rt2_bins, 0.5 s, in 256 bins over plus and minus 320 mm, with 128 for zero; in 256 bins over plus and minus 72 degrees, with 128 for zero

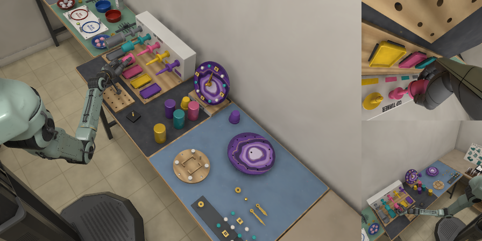R 637 450 116, 97 15 17, 1 71 -71, 38, tips 19 27 148, 31 84 150, 8 84 150, -13 52 67. Base. Camera 131 -614 1210, 36 44 -82, 78 -63 1

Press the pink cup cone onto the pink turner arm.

0 132 128 128 128 127 128 205 128 129 127 128 127 128 128 128 128 128 128 128 128 128 128
